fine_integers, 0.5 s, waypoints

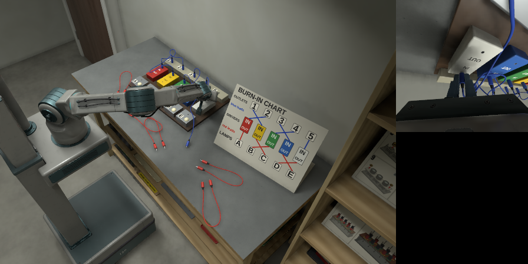R 692 -199 71, 55 35 -76, -54 84 -1, 11. Base. Camera -138 -1042 1164, 44 49 -75, 74 -67 -1
69228,-19925,7098,-6846,23470,2458,1089,0,0,0

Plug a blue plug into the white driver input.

69219,-19943,6123,-6836,23561,2458,0,3,-1,-5
